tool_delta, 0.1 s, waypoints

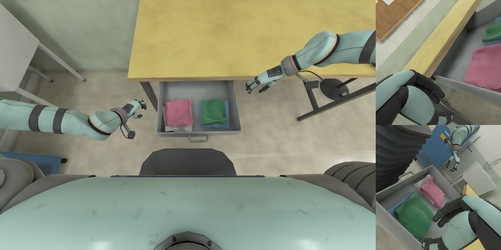R 274 440 294, 0 100 0, -100 0 -1, 31, tips 13 17 104, 17 61 105, 3 61 105. L -207 519 238, 8 98 19, -36 21 -91, 25, tips 13 -21 105, 18 -58 105, 3 -58 105. Base. Head 0 63. Camera 1322, 0 95 32, 100 0 0

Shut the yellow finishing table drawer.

R499500500500500499501t500499500i500500500m500500500 L507518496507502507492t500495500i500504500m500506500 B500501500 E500499
